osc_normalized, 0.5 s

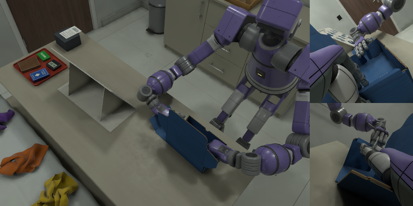R 491 -144 -8, -10 54 -83, 8 84 54, 31, tips 56 104 74, 27 144 95, 4 154 101, -15 141 101. L 520 94 70, 2 -35 -94, -3 94 -35, 31, tips 15 -4 125, 21 -50 125, 4 -51 125, -12 -51 121. Base. Camera 1121 339 1121, -45 -45 -77, -73 69 3

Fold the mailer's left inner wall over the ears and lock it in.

[-0.015, -0.003, 0.003, -0.005, 0.025, -0.003, 0.67, 0.000, 0.000, 0.000, -0.003, -0.002, 0.006, 0.000, 0.000, 0.000, -0.021, 0.014, -0.008, 0.003, -0.003, -0.001, 0.000, 0.000, 0.000, 0.83, 0.002, -0.050, -0.007, 0.001, 0.018, -0.005, 0.005, 0.028, -0.002, 0.000, 0.000, 0.000, 0.000, 0.000, 0.000]
